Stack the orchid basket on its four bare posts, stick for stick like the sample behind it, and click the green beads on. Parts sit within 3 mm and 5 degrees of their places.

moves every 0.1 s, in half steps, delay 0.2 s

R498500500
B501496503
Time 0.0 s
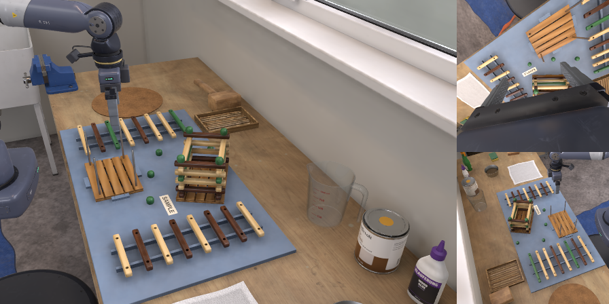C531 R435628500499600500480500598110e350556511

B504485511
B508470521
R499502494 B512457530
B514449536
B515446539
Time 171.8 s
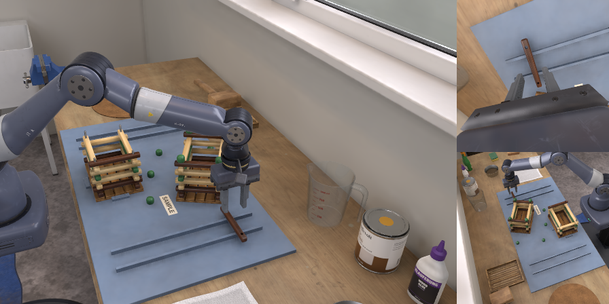C531 R510677467499600500409500459040e428592473

hold
hold
hold
R496500501
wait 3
R498512500
R498524500
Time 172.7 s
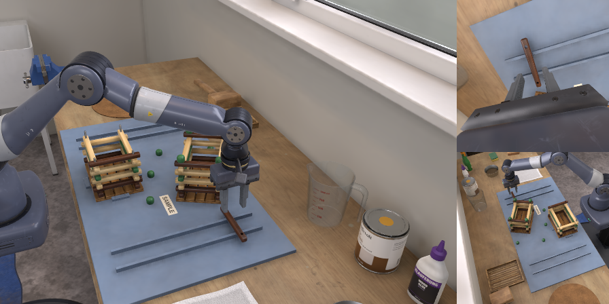C531 R510677468500600500409500459040e428592473

R498542500
R498550500
R498550500
R498540500500500498487
R496526499
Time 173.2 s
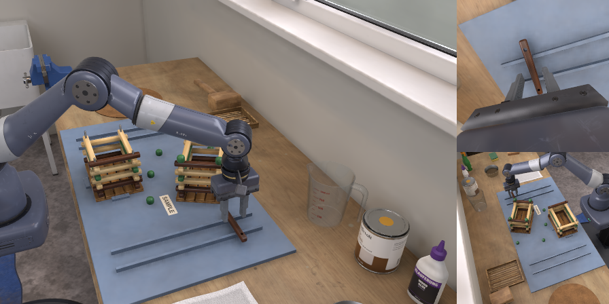C531 R510687468499600500409500459040e431596473

R497516497
R496508499
hold
hold
R498498500498500500473
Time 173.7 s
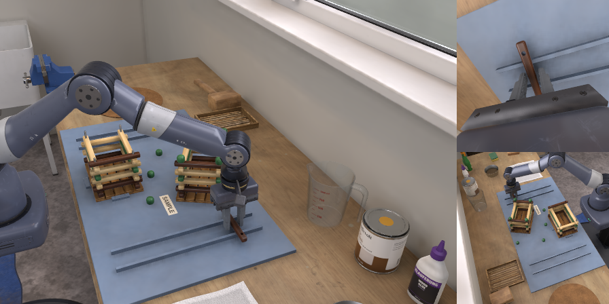C531 R510691467500600501409500459027e431597473

hold
R498500500500500500500
hold
hold
hold
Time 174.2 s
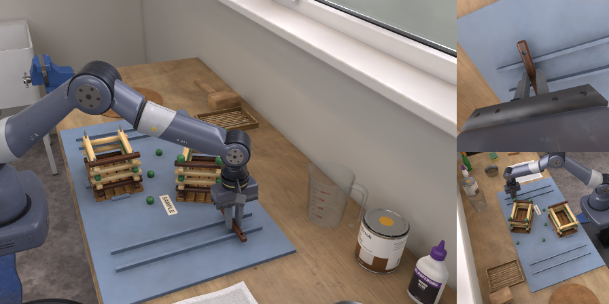C531 R510691467500600500409500459015e431597473

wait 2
R496486499
R496468499500502500500
R496440501500512500500
R493418503500522500500
R489400506500528500500
R481394510502532500500
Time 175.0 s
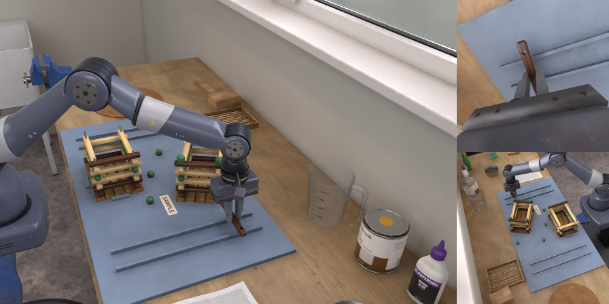C531 R510679468500600500406500467015e428592473

R471396518502534500500
R460408526500534500500
R438436540500534500500
R421466552500534502500
R413488561500532502500
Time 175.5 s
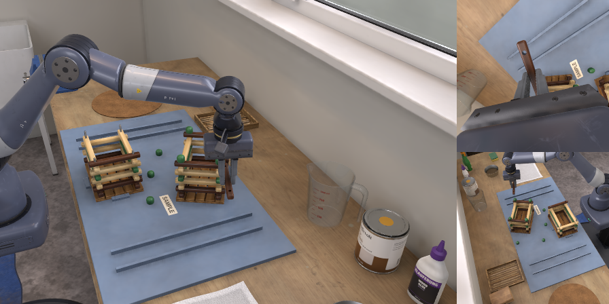C531 R501654474500600500400500498015e415578477

R410498564502534500500
R409502562502534500500
R407502562502534500500
R409502562500534500500
R409502562500534502500
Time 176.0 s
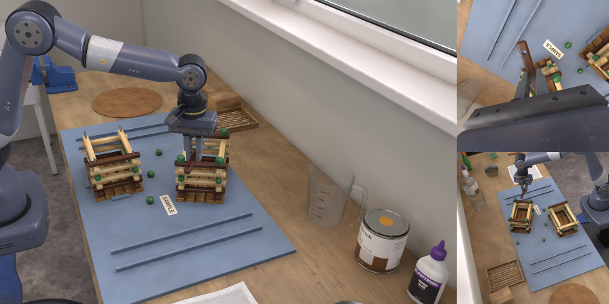C531 R480652490500600500404500527015e396564483

R409504562502534502500
R411504562502534500500
R409504562502534500500
R409504562502534500500
R408504564502534500500
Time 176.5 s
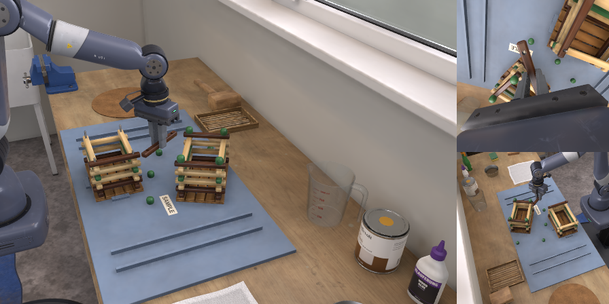C531 R453653509500600500419500558015e378557486

R411504562502534502500
R411506562502534502500
R411508562502534500500
R416508557502532500500
R421508554502530502500
